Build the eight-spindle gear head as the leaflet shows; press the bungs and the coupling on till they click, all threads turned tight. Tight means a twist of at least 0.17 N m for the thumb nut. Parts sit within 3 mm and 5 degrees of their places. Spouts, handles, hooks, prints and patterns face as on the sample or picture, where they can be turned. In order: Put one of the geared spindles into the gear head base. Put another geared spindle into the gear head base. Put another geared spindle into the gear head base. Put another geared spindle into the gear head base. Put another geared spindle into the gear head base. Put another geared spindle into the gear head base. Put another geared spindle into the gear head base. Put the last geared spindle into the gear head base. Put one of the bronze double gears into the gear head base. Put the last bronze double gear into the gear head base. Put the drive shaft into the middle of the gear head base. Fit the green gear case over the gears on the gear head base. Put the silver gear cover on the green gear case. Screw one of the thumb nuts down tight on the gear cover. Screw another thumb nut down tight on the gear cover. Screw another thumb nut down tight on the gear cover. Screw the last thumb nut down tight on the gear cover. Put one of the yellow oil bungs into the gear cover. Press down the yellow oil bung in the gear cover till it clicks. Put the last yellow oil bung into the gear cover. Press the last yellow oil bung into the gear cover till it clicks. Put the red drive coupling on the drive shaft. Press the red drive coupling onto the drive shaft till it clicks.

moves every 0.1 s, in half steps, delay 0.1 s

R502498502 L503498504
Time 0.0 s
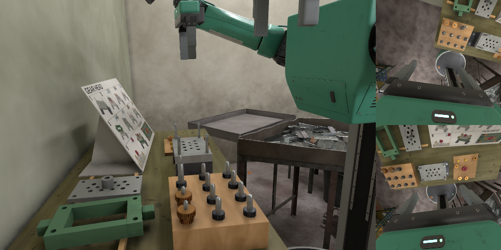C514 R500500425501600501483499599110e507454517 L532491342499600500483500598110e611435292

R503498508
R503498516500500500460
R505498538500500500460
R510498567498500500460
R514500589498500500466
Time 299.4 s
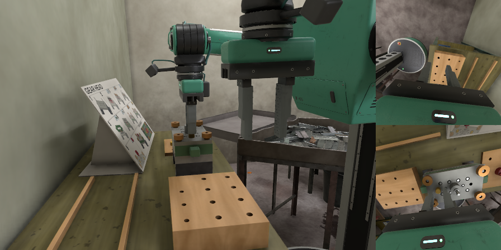C514 R501544406500600501489499599023e498480498 L526527337500600500401500489039e596481277

R502506502
R502512502
R502512502
R500508502
hold
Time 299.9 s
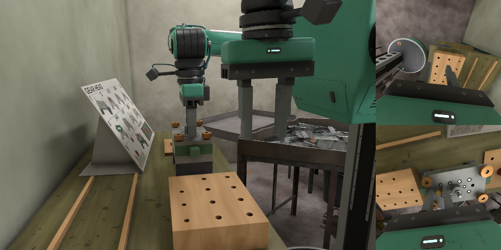C514 R501547406500600501489499599023e498481498 L526527337500600500401500489039e596481277

hold
R503498504498500500477
hold
hold
hold
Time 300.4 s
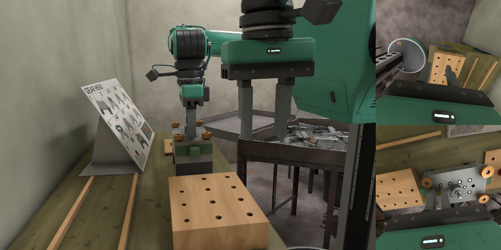C514 R501547406500600501489499599012e498481498 L526527337500600500401500489039e596481277

hold
R502498502
R502496502
hold
R502494502
hold
hold
hold
R502498502
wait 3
R502498502500500500513
hold
hold
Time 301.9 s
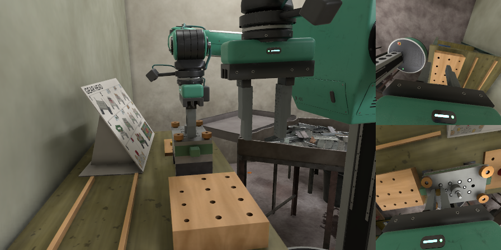C514 R501547406500600501489499599025e498481498 L526527337500600500401500489039e596481277

hold
R501494504
R501482504
R501464508
R498440521500500500503
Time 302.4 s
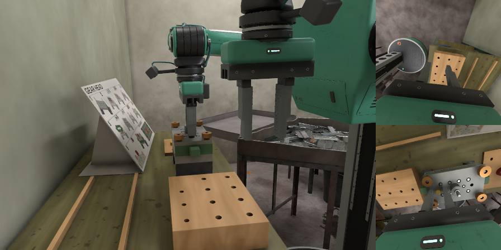C514 R501541407500600501489499599025e498479499 L526527337500600501401500489039e596481277

R491430542
R484442570
R478466591
R473494602
R472522605e519514594
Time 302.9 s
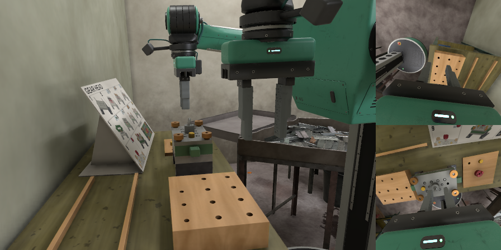C514 R496531425499600500489500599028e501475518 L526527337500600500401500489039e596481277

R473548602
R473566602
R472576605
R473578602
R475578600
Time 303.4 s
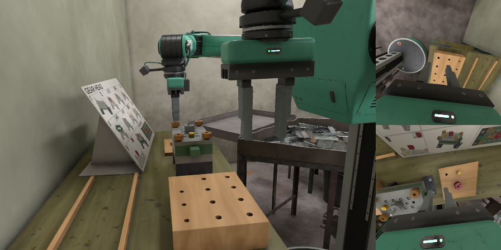C514 R488550454500600501489499599028e509486544 L526527337500600501401500489039e596481277

R477574587e533534559
R483564564e525524540 Le496500501
R491550540
R495530519
R499510506500500500500
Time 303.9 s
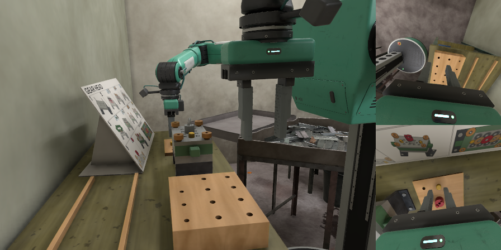C514 R484566469500600501489499599028e515492555 L526527337500600500401500489039e596481277

hold
hold
R502498500
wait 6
R502498500
hold
hold
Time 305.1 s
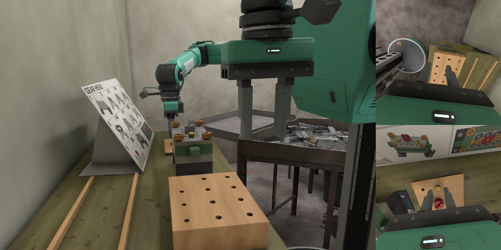C514 R484566469500600501489499599028e515492554 L526527337500600500401500489039e596481277

R502506500
R502514500
R502524500
R502530500
R502524502
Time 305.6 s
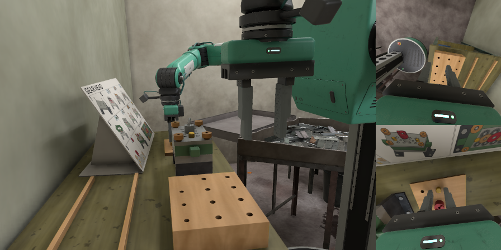C514 R484571468500600501489499599028e515495554 L526527337500600500401500489039e596481277

R500512502500500500472
R500504502
hold
hold
hold
R502488502
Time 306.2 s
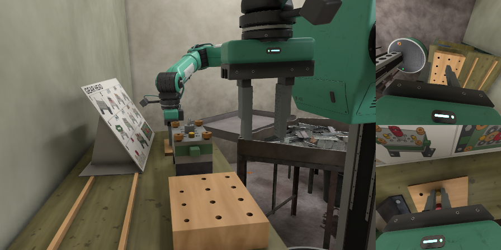C514 R484573469500600501489499599014e515496553 L526527337500600500401500489039e596481277

R504472499
R505446493
R509422480
R520410454e480456467
R530410430
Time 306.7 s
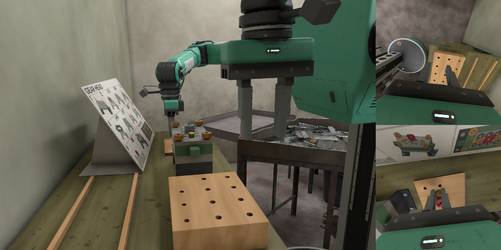C514 R485559465500600501489499599014e513489551 L526527338500600500401500489039e596481277

R535412413
R538420404
R538440402
R536464406e468476412
R533494421e475492425
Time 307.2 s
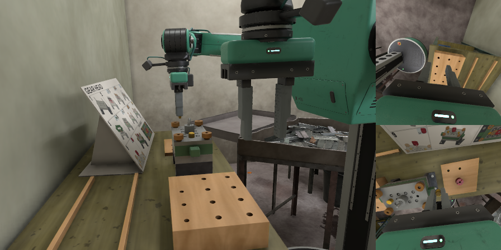C514 R495539440500600501489499599014e503479529 L526527337500600500401500489039e596481277

R526518441e481506440
R514524467
R506518489
hold
R502502502
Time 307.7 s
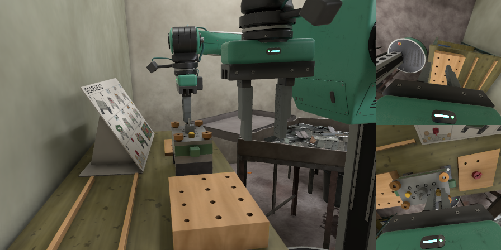C514 R499543428500600501489499599014e501480521 L526527337500600500401500489039e596481277

hold
hold
hold
hold
hold
hold
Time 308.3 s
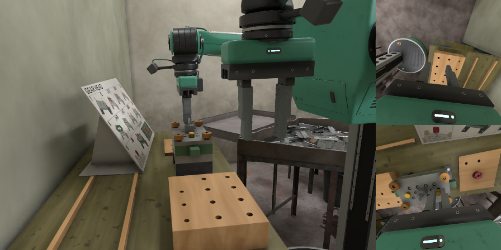C514 R499543428500600501489499599014e501480520 L526527337500600500401500489039e596481277

R501498504
hold
hold
R503498504
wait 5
R502504502
R500510500
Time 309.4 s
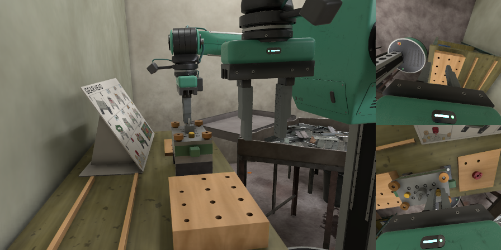C514 R499544428500600501489499599014e501481521 L526527337500600500401500489039e596481277

R500510500
R502508502
R503508504
R503510504
hold
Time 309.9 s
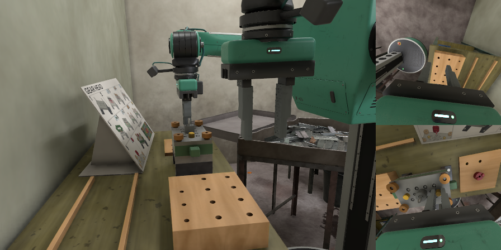C514 R499546428500600501489499599014e500482521 L526527337500600500401500489039e596481277

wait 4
R503504504
R503500504500500500510
hold
R502496502
R502488502
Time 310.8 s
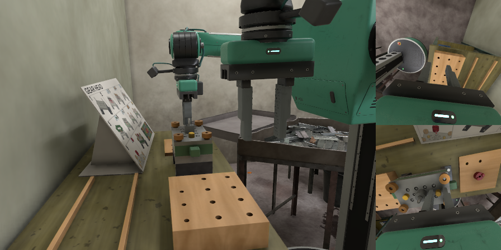C514 R499546428500600501489499599024e500482521 L526527337500600500401500489039e596481277

R502482502
R500484502
R500488502
hold
R503496504
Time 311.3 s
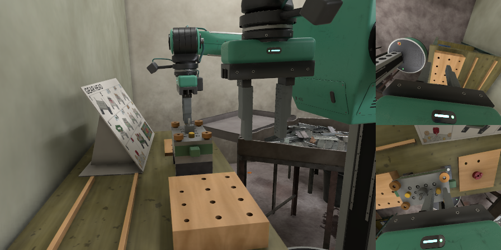C514 R499543428500600501489499599024e501480521 L526527337500600500401500489039e596481277

R503498504500500500476
hold
hold
hold
hold
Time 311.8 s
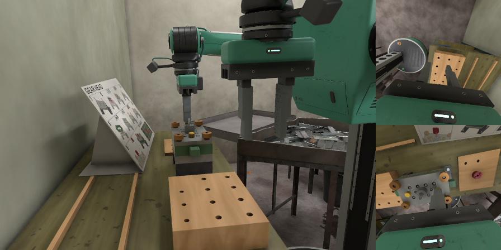C514 R499542428500600501489499599000e501480521 L526527337500600500401500489039e596481277

R502506502
R502512502
R500514502
R500520502
R501526504
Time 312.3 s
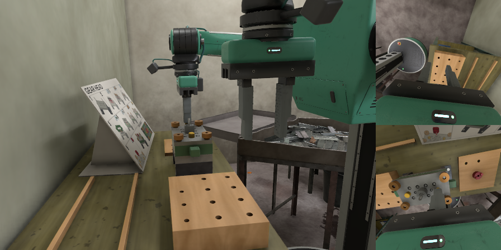C514 R499543428500600501489499599000e500481521 L527527337500600500401500489039e596481277

R501532504
R501538504
R501542504
R501542504
hold
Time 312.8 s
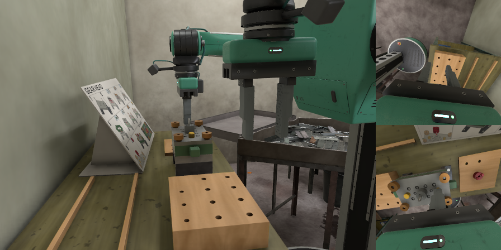C514 R499545428499600500489500599000e500482521 L527527337500600500401500489039e596481277

R502526502
R502514502
R502506502
R502498502
R502496502
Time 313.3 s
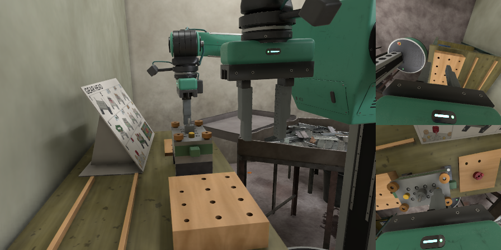C514 R499545428500600501489499599000e500482520 L526528337500600500401500489039e596481277

R502496502500500500523
hold
hold
hold
hold
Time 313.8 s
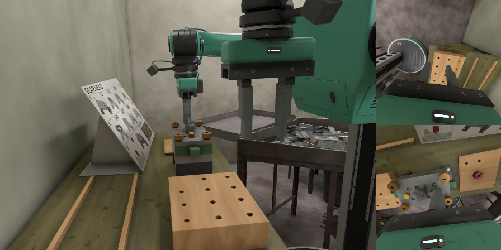C514 R499544428500600501489499599008e500482520 L526527337500600500401500489039e596481277

hold
hold
R503506504
R501512504
R500512502
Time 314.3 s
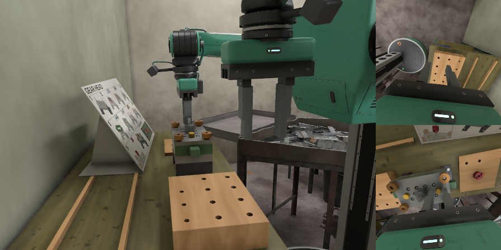C514 R499546428501600501489499599023e500483520 L526527337500600500401500489039e596481277

R500508502
R502504502
hold
R502500502498500500477
hold
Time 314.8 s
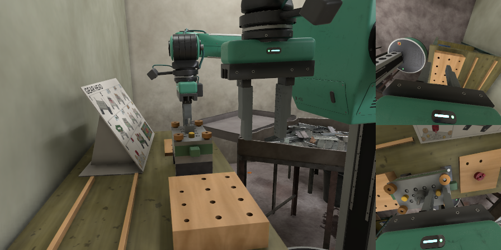C514 R499547428500600501489499599017e500483520 L526527337500600500401500489039e596481277

hold
hold
hold
R502496502
hold
R502494502
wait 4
R502498502
hold
hold
hold
R502498502500500500512
hold
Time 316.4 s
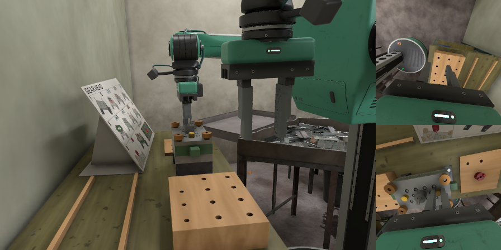C514 R499547428500600501489499599022e500483520 L526527337500600500401500489039e596481277

hold
hold
R501494504
R501480504
R502466510500500500517
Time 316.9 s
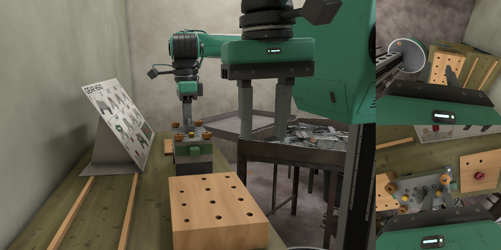C514 R499545428500600501489499599026e500482521 L526527337500600500401500489039e596481277

R502462524
R502470546
R499492575
R497518598
R497548608
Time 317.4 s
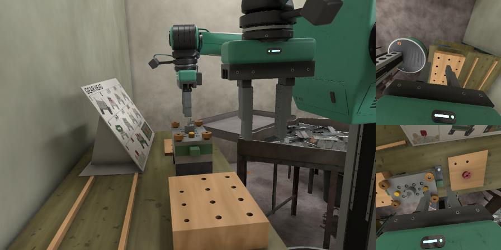C514 R498542444500600501489499599043e506482536 L526527337500600501401500489039e596481277

R497568608e545532596
R497576600
R498574582
R500568555
R499554531
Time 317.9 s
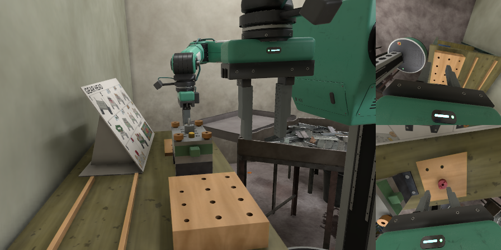C514 R498563468501600501489500599043e517492557 L526527338500600500401500489039e596481277

R500530510
R502514502
hold
hold
hold
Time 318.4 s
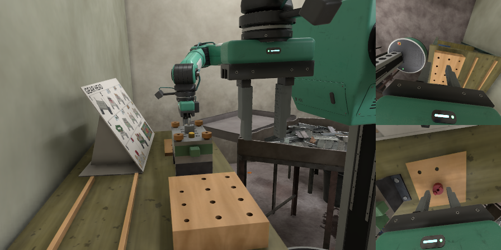C514 R498566469501600501489499599043e518494558 L526527337500600500401500489039e596481277

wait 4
R500498500
hold
R502498500
hold
hold
R502504502
R504512501
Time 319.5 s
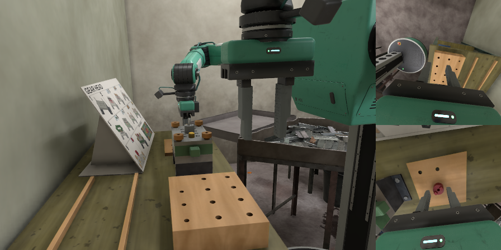C514 R498567468501600501489499599043e517494557 L526527337500600500401500489039e596481277

R504522501
R502526500
R500520500
R500512502500500500460
R502504502500500500460
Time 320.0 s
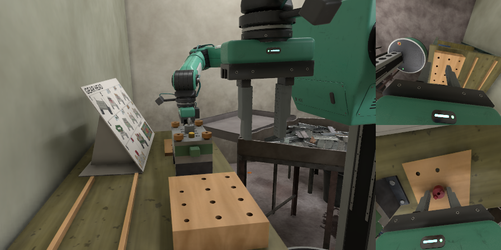C514 R498572468501600501489499599030e517497557 L526527337500600500401500489039e596481277

R502500502500500500470
hold
R500498502
R500488502
R502472502
R502444500e501470504
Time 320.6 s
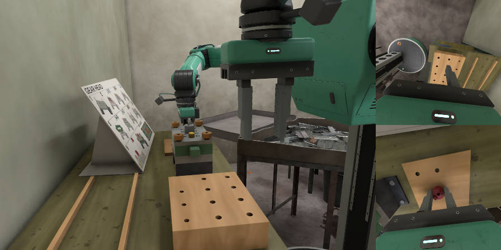C514 R498568469501600501489499599030e517496557 L526527338500600500401500489039e596481277

R503420493498502500500e500458498
R504410475500508500500
R506410454500514500500
R505410426500524500500
R506412406500530500500
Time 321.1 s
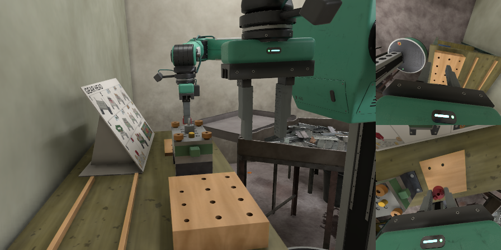C514 R498546458501600500501500600030e512484550 L526527338500600500401500489039e596480277

R508420397500532500500e455454404
R508432395500534500500e461452395
R508458395500534500500
R508482397498532500500
R506498408498530500500
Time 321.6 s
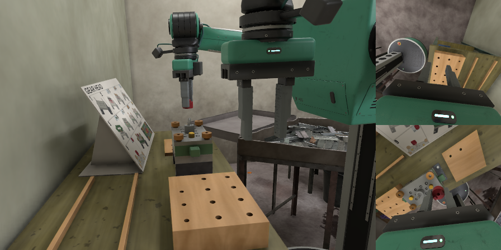C514 R500532429501600501532499595030e502475522 L526527337500600500401500489039e596481277

R505506424498526500500
R504512453498516500500
R502512479498508500500
R501508496
R502502502
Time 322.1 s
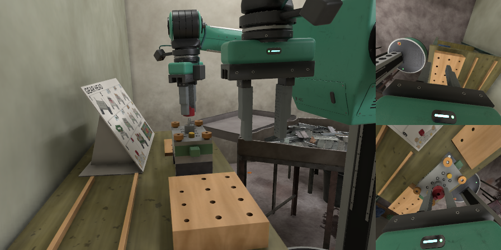C514 R500535417501600500545499589030e499476510 L526527337500600500401500489039e596481277

hold
hold
hold
hold
hold
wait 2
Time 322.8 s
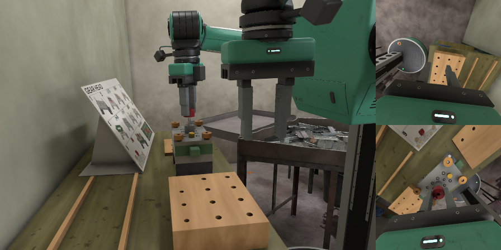C514 R500535417501600500544499590030e499476510 L526527337500600500401500489039e596481277

hold
R503498504
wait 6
R500500502
R500504502500500502500
R503506504
R503508504
R502508502
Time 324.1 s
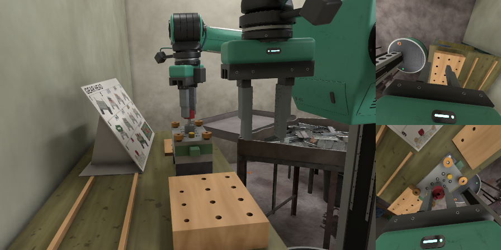C514 R500537417500600501544499590030e499476510 L526527337500600500401500489039e596481277

R500508502
hold
hold
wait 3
R503498504
R503498504500500500510
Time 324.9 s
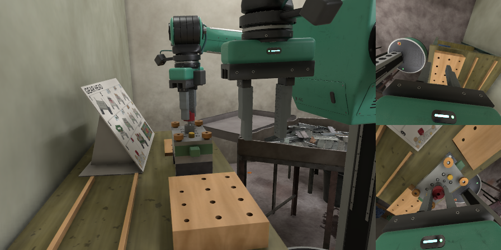C514 R500538417500600501544499590030e499477510 L526527337500600500401500489039e596481277

R502498502500500500509
hold
hold
R501496504
R501484504
R502472502e502484500
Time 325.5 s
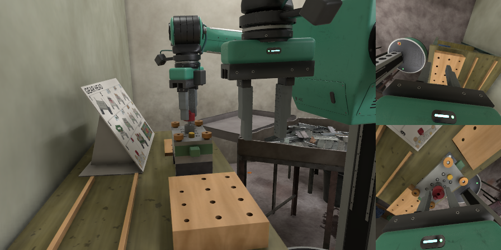C514 R500536417500600501544499590039e499476510 L526527337500600500401500489039e596481277

R502472502e503480495
R502478502
R502488502
hold
hold
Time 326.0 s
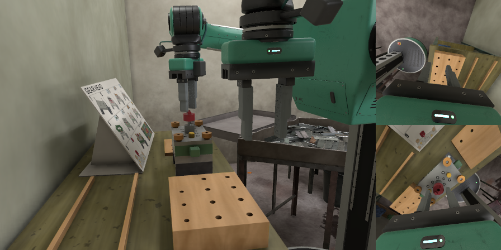C514 R500532417500600501544499590039e500473510 L526527337500600500401500489039e596481277

R503498504500500500473
hold
hold
hold
R500502502
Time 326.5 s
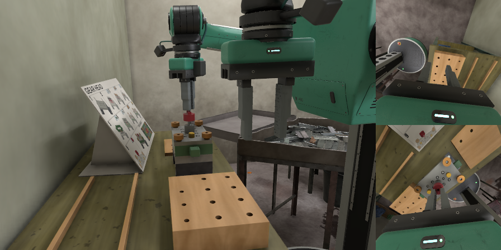C514 R500532417500600501544499590012e500473510 L526527337500600500401500489039e596481277

R500510502
R502516502
R503518504
R503518504
R502522502
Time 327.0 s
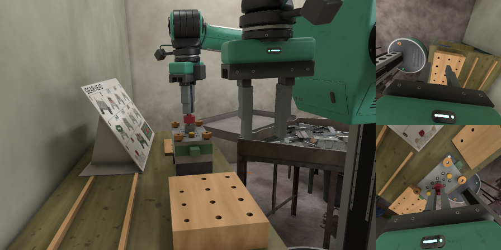C514 R500535417500600501545499590012e499475510 L527527337500600500401500489039e596481277

R502528502
R503530504
R503534504
hold
R502528502
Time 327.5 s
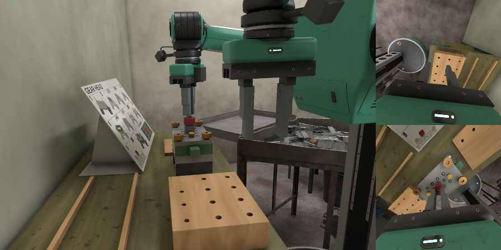C514 R500535417500600501545500590012e499475510 L527527337500600500401500489039e596481277

R502518502
R503508504
R503498504
R503494504
hold
